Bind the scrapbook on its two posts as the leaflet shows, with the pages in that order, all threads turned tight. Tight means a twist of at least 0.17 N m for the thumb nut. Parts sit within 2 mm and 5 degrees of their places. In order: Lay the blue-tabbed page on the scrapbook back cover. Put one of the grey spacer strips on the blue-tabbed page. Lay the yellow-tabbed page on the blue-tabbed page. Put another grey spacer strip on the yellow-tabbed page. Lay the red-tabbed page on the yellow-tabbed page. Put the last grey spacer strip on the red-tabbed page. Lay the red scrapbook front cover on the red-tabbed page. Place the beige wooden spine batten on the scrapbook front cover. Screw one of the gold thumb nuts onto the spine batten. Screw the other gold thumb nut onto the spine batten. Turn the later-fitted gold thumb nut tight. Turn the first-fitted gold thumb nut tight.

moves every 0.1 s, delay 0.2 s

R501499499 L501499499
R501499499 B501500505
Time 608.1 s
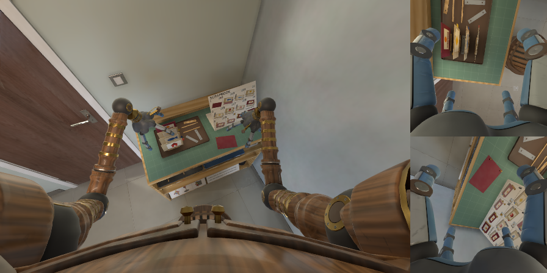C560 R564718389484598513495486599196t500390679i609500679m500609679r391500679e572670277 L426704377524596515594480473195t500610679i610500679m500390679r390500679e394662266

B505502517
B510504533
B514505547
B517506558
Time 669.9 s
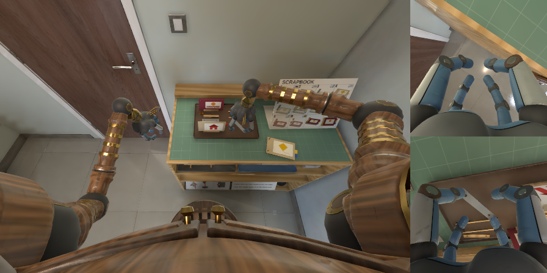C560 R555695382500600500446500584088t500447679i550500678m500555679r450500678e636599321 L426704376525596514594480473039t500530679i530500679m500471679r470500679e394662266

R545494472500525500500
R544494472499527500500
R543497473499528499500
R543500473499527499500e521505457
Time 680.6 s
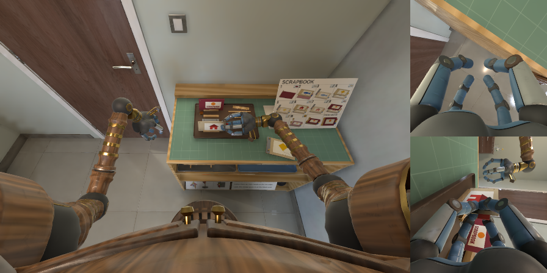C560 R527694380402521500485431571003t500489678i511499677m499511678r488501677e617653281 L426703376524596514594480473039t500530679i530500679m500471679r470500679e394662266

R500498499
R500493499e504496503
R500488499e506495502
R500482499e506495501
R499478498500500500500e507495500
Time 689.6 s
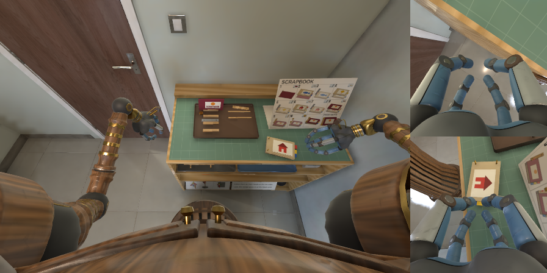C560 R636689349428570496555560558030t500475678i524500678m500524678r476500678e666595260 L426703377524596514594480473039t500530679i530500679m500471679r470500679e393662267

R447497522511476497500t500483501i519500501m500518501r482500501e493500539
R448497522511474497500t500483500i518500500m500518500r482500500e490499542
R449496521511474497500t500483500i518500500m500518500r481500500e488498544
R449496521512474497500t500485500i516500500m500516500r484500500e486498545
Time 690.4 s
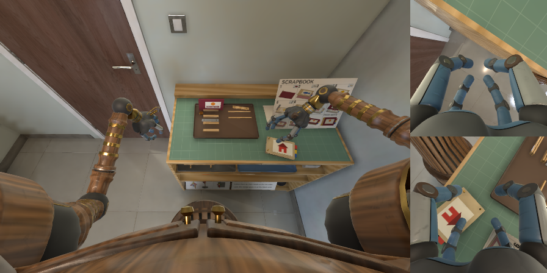C560 R593688367448580472499532595104t500438679i562500679m500561679r439500679e657594295 L426703376524596514594480474039t500530679i530500679m500471679r470500679e394662266

R453497518512473497500e474495544
R453498518512473497500e472494543
R453498518512473497500e470494541
R453498517512474496500e467493541
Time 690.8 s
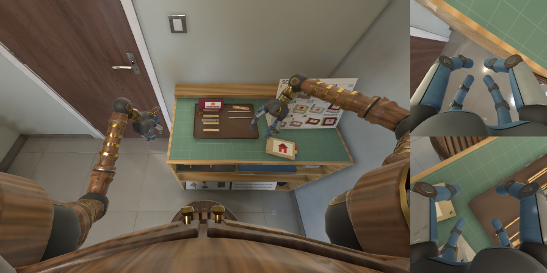C560 R574687375464588468460516590106t500437679i562500679m500562679r438500679e646591313 L426703376524596514594480474039t500530679i530500679m500471679r470500679e394662266

R452499517513474496500e465493539
R452500518513473497500e463493537
R451500518512473497500e459495536
R451501518512474497500e458495533
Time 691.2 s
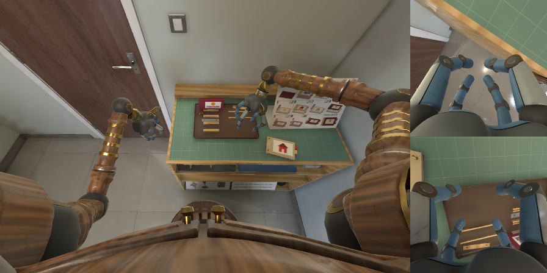C560 R553688383481595474427504568106t500437679i562500679m500562679r438500679e631587330 L426703376524596514594480474039t500530679i530500679m500471679r470500679e394662266

R450502518512475497500e456496531
R449504519512475497500e453497529
R449506520511476498500e450499527
R451507519510478498500e452501522
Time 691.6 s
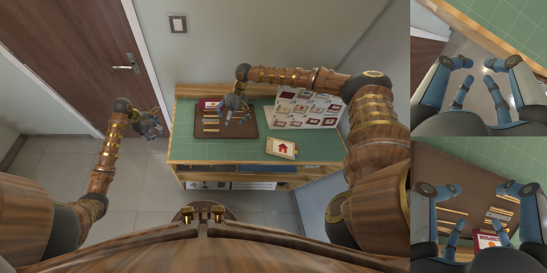C560 R532689392494599486406499534106t500437679i562500679m500562679r438500679e612585344 L426703376524596514594480474039t500530679i530500679m500471679r470500679e394662266

R458509516509483498500e458504516
R468509512507488499500e467504511
R483505506504493500500e482504505
hold
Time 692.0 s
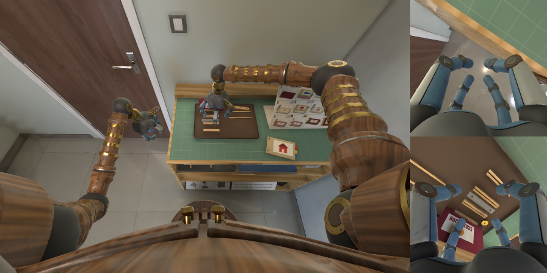C560 R512693400500600497400500504106t500437679i562500679m500562679r439499679e595585351 L426703376524596514594480474039t500530679i530500679m500471679r470500679e395662266

Rr497502500
Rr496502500
Rt500498500i502500500m500502500r511501500
Rr507500502
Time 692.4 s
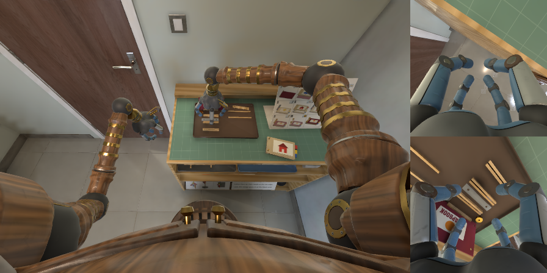C560 R509694402500600500400500499106t500437679i562500679m500562679r440500679e593586352 L426703376524596514594480473039t500530679i530500679m500471679r470500679e394662266

Ri502500500
hold
R501499499m500501500
hold
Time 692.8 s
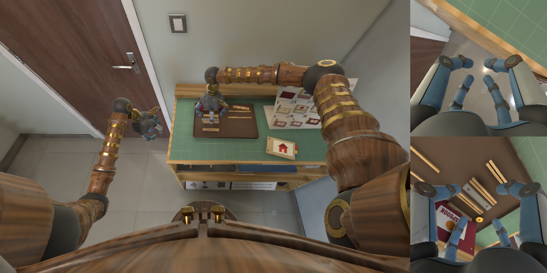C560 R509694402500600500400500500109t500436679i564500679m500564679r446500681e593586351 L426703376525596514594480474039t500530679i530500679m500471679r470500679e394662266

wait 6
R502499499
hold
hold
hold
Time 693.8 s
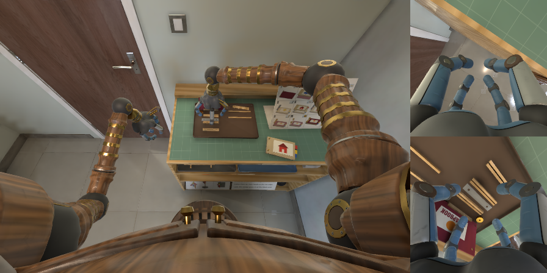C560 R510694402500600500400500500109t500436679i564500679m500564679r446500681e594586352 L426703376525596514594480473039t500530679i530500679m500471679r470500679e394662266

Rr507500502
hold
Rr507500502
Rr509500500
Rr510500499
Rr511500498
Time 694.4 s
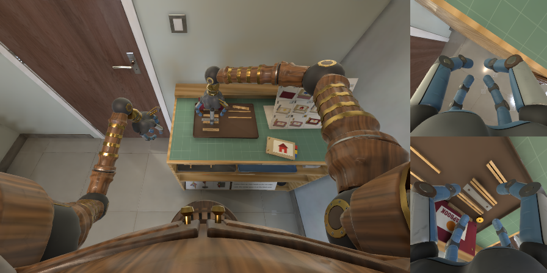C560 R510694402500600500400500500109t500436679i564500679m500564679r453500683e594586351 L426703376525596514594480473039t500530679i530500679m500471679r470500679e394662266

Rr511500498
Rr511500498
Rr511500498
Rr511500497
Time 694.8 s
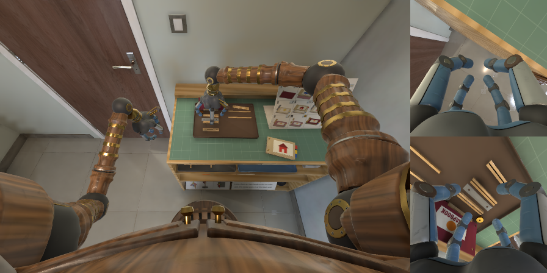C560 R510694402500600500400500500109t500436679i564500679m500564679r466500681e594586351 L426703376525596514594480473039t500530679i530500679m500471679r470500679e394662266

Rr511500497
Rr511500496
R501501499r510500496
R500508502501502500500r510500496
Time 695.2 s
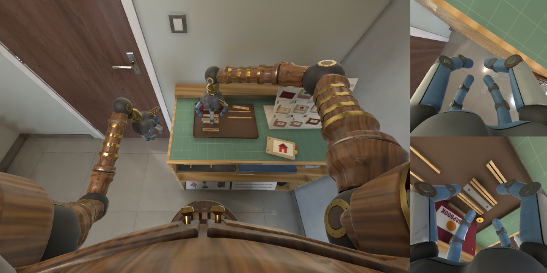C560 R510694402500600500400500500109t500436679i564500679m500564679r480500678e594586351 L426703376525596514594480473039t500530679i530500679m500471679r470500679e394662266

R499515504r509500496
R499517503500502500500r509500496
R500515501r509500496
R501509500r509500496
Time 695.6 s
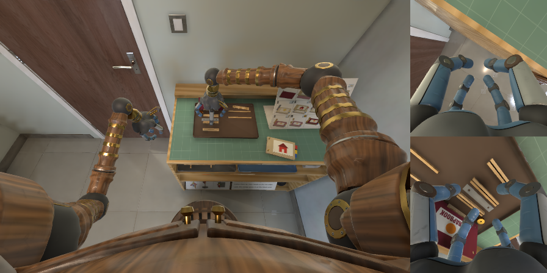C560 R509698403500600500400500502109t500436679i564500679m500564679r491500673e591590351 L426703376525596514594480474039t500530679i530500679m500471679r470500679e394662266

Rr509500495
hold
hold
R500505499r502500499
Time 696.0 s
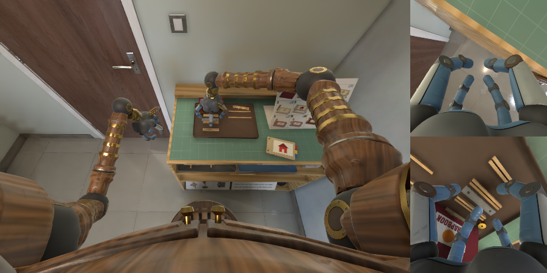C560 R509702404500600500400500503109t500436679i564500679m500564679r502500668e591591351 L426703376525596514594480473039t500530679i530500679m500471679r470500679e394662266

R500510499e494505500
R501511499e494505500
R501508499
R500504498
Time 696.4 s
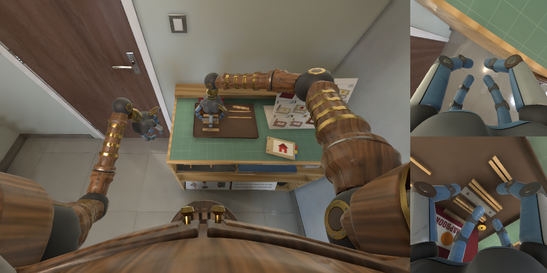C560 R509705404500600500400500503109t500436679i564500679m500564679r505500667e589593351 L426703376525596514594480473039t500530679i530500679m500471679r470500679e394662266

hold
Ri501501500m500502500
Ri502502501
Ri503502501m500503500
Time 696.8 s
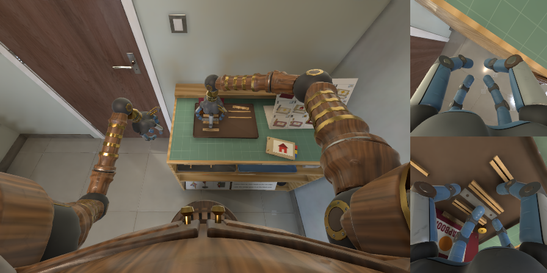C560 R509706404500600500400500503109t500436679i564500679m500564679r505500667e589593351 L426703376525596514594480473039t500530679i530500679m500471679r470500679e394662266

hold
R500500499i504502501
Rm501502501
Ri505501501m501500501
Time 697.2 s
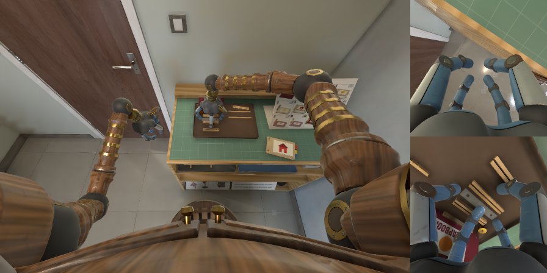C560 R509706404500600500400500502111t500436679i564500679m500566679r505500667e589593351 L426703376525596514594480473039t500530679i530500679m500471679r470500679e394662266

Rm500498501
Ri504500500m500497500
Rt500512500i489500500m500488500
Rm500487499
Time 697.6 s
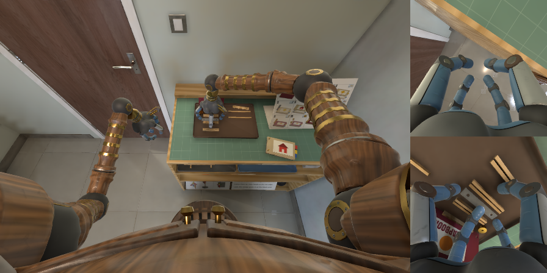C560 R509706404500600500400500502111t500436679i566500679m500566679r505500667e589593351 L426703376525596514594480473039t500530679i530500679m500471679r470500679e394662266

Rm500490499
Rm500494499
Rm500496499
Rt500502499m500494499
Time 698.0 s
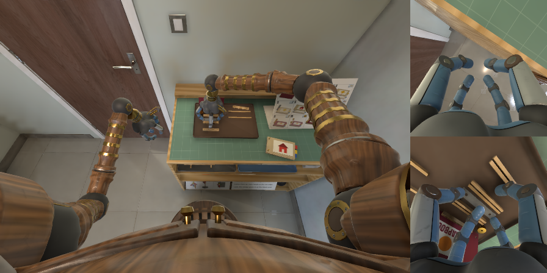C560 R509706404500600499400500502089t500447679i559500680m500555679r505500667e589593351 L426703376525596514594480473039t500530679i530500679m500471679r470500679e394662266

Rm500493499
Rt500504499m500493499
Rt500506498
Rt500507498
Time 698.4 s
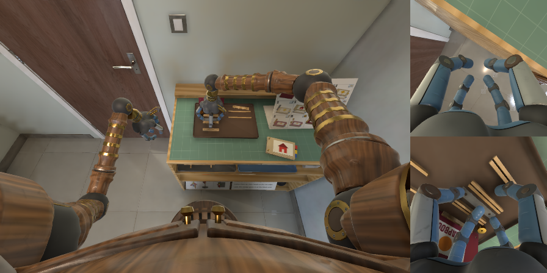C560 R509706404500600499400500503088t500446679i559500680m500554679r505500667e589593351 L426703376525596514594480473039t500530679i530500679m500471679r470500679e394662266

Rt500509498
hold
hold
R501497499
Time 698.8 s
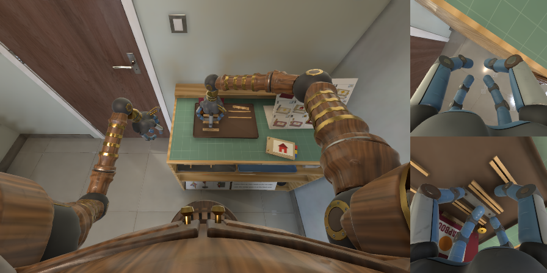C560 R509706404500600499400500503088t500447679i558501680m500555679r505500667e589593351 L426703376525596514594480473039t500530679i530500679m500471679r470500679e394662266

R501492499
R500487499t500499500
R500483499
R501479499
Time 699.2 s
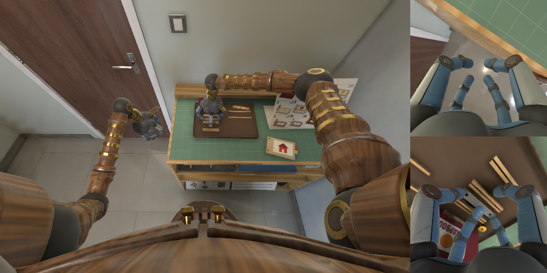C560 R509703404500600500400500503088t500448679i555501679m500555679r505500667e590592351 L426703376525596514594480474039t500530679i530500679m500471679r470500679e394662265

R501479499t500503500e501488503
R501487498t500506499
R501495499t500509498
hold
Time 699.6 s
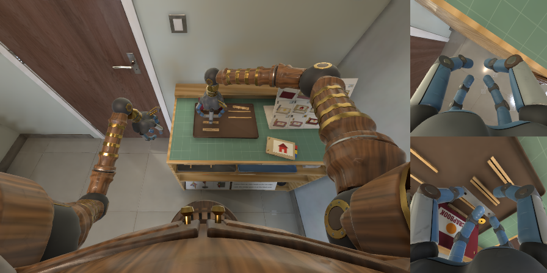C560 R509696404500600500400500503088t500445680i555501679m500552679r505500667e592587352 L426703376525596514594480473039t500530679i530500679m500471679r470500679e394662266

hold
R514499492500506500500
R530498483500513500500
R543497477500519500500e541498485
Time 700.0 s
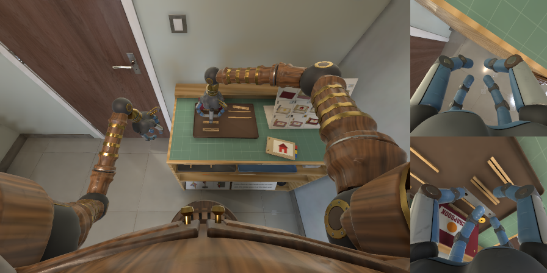C560 R512696402500600500400500506088t500447679i555501679m500555679r505500667e595587351 L427704376525596514594480474039t500530679i530500679m500471679r470500679e395662265

R549497474500524500500e545497481
R552496472500529500500e548498476
R553496471499532500500e548500472
R553496471499534500500e546501469
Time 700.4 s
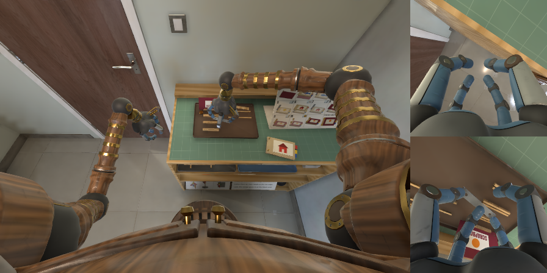C560 R531694392500600501409500541088t500447679i555501679m500555679r505500667e615585342 L426703376525596514594480473039t500530679i530500679m500471679r470500679e394662266

R553496472499534499500e544502466
R552497472499535499500e541503464
R552498472500535500500e540504460
R552499472500534500500e538502458
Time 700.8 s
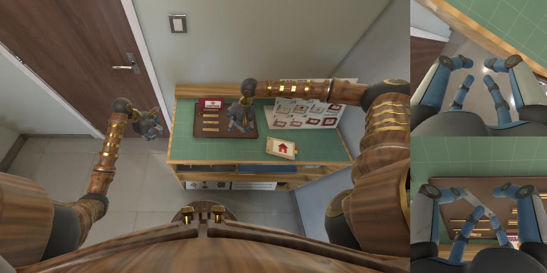C560 R554693380501600501442500581088t500447679i555500679m500555679r505500667e636586326 L426703376525596514594480473039t500530679i530500679m500471679r470500679e394662266

R552500471499534499500
R552502471499533499500
R551504472500530500500
R545506475500526500500e522505457
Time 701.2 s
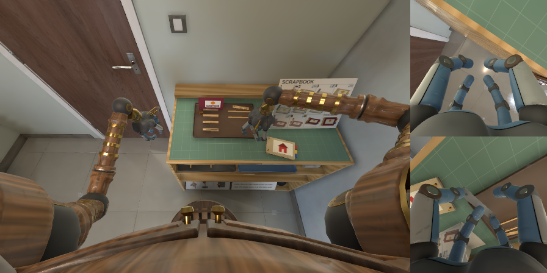C560 R578693368501600500491500600088t500447679i555500679m500555679r505500667e653587305 L426703376525596514594480473039t500530679i530500679m500471679r470500679e394662266

R539508478499521499500e516502466
R530509483499514499500e510503475
R521508488500509499500e506504482
R510504493500505499500
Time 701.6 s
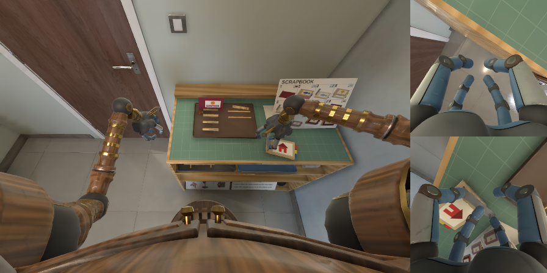C560 R595697359501600500523500597088t500447679i555500679m500555679r505500667e661589288 L426703377524596514594480473039t500530679i530500679m500471679r470500679e394662267

hold
hold
hold
hold
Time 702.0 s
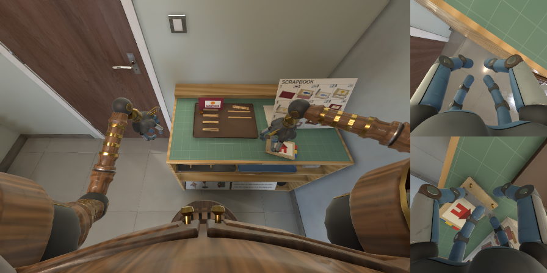C560 R598698357502600500527500596088t500447679i555500679m500555679r505500667e662590285 L426703377524596514594480473039t500530679i530500679m500471679r470500679e394662266

hold
R499499500
hold
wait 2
R491499499501501501500
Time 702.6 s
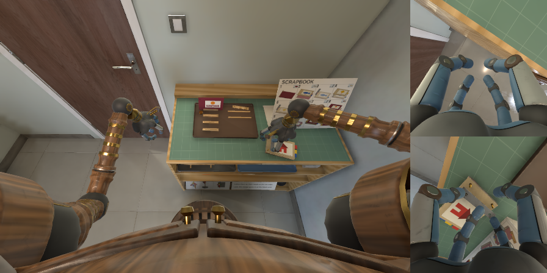C560 R598698357502600499527500596088t500447679i555500679m500555679r505500667e662590285 L426703376524596514594480473039t500530679i530500679m500471679r470500679e394662266

R484500499
R488502499
R496502499
R500503499
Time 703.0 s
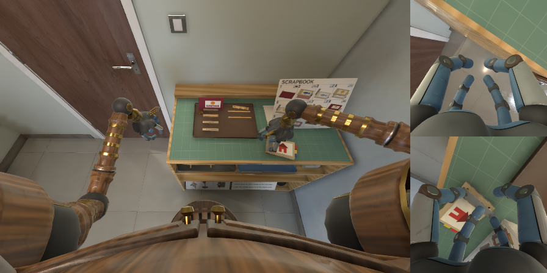C560 R594699357501600500528500596088t500447679i555500679m500555679r505500666e661592287 L426703377524596514594480474039t500530679i530500679m500471679r470500679e394662266

R500503499
R499504499
R499504499
R499503499
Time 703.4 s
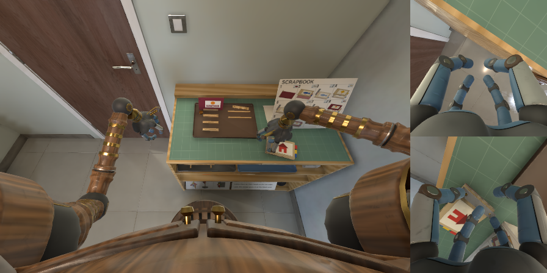C560 R594700357501600500528500596088t500447679i555500679m500555679r505500666e661593287 L426703376524596514594480473039t500530679i530500679m500471679r470500679e394662266

R499503499
R500504499
R500504499
hold
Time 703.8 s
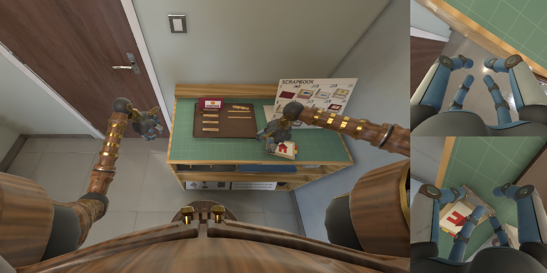C560 R594702357501600500528500596088t500447679i555500679m500555679r505500666e660594286 L426703376524596514594480473039t500530679i530500679m500471679r470500679e394662266

Rt500501500
R499499499
hold
Rt500504499
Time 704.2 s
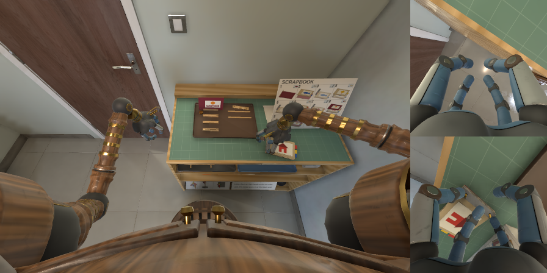C560 R594703357501600500528500596088t500446679i555500679m500554679r505500666e660595286 L426703376524596514594480473039t500530679i530500679m500471679r470500679e394662266

Rt500505498
Rt500490499i507500499m500510500
Rt500485499
Rt500482499m500511500
Rt500495500m500505500
Rt500504501m500501500
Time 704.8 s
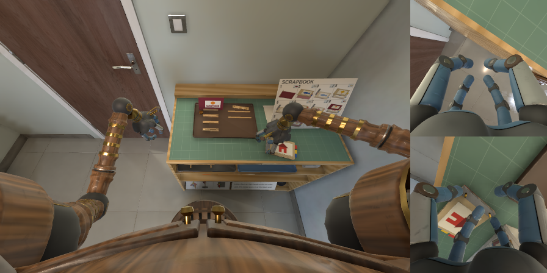C560 R594703357501600500528500596107t500435678i560500679m500561679r505500666e660595286 L426703376524596514594480473039t500530679i530500679m500471679r470500679e394662266

Rt500507501m500499500
Rt500505500
hold
Rt500501500m500499500
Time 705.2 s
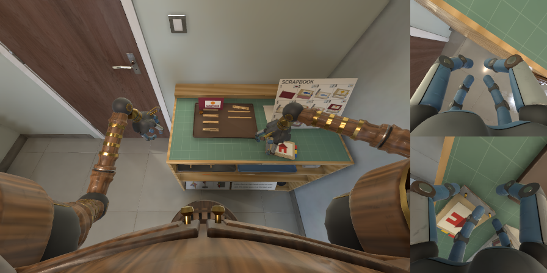C560 R594703357501600500528500596108t500436679i562500679m500563679r505500666e660595286 L426703376524596514594480473039t500530679i530500679m500471679r470500679e394662266

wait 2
R499492499
R499484499e503489502
R500477499e504485502
R500472500e504485501
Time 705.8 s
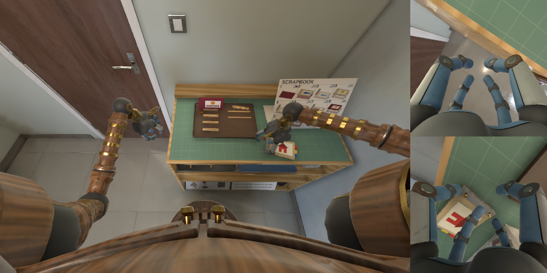C560 R594701357501600500528500596106t500437679i562500679m500563679r505500666e661593286 L426703376524596514594480473039t500530679i530500679m500471679r470500679e394662266

R499471499e504484501
R499473499
R499484499
hold
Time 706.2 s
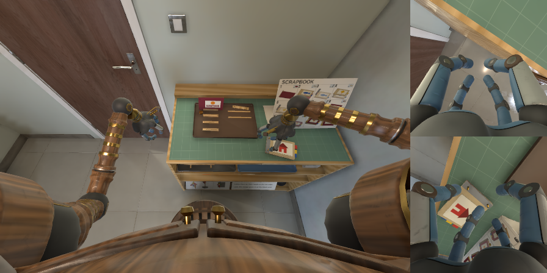C560 R594689357501600501528499596106t500437679i562500679m500563679r505500666e663586286 L426703376524596514594480473039t500530679i530500679m500471679r470500679e394662266

hold
R499499499
hold
R493497504t500506500i495500500m500494500r468500512
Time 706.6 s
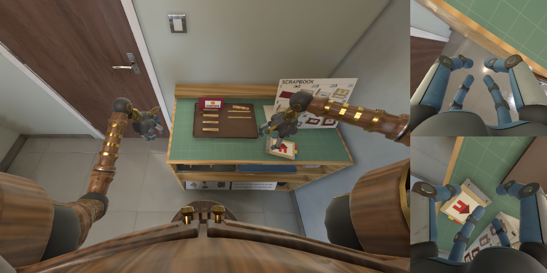C560 R594687357501600500528499596106t500437679i562500679m500563679r505500666e663585286 L426703376524596514594480473039t500530679i530500679m500471679r470500679e394662266

R482495514t500511500i489500500m500489500
R472491524500499501500t500512500i488500500m500488500
R464487531502498503500t500512500i488500500m500487500e483502535
R460484533504495507500t500512500i489500500m500487500r497500501e485503528
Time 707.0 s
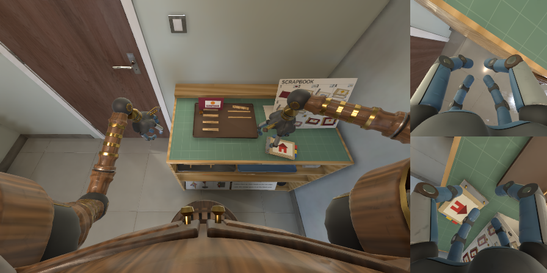C560 R589686362501600500528500596091t500446679i555500679m500555679r479500677e659586294 L426703377524596514594480473039t500530679i530500679m500471679r470500679e394662267

R460483532507490512500t500512500i489500500m500487500e490509514
R463483531510487516500t500512500i488500501m500487500e495515502
R464484531511486519500t500512500i488499500m500487500e496520497
R465485532511485521500t500510500i487499500m500488500e494525496
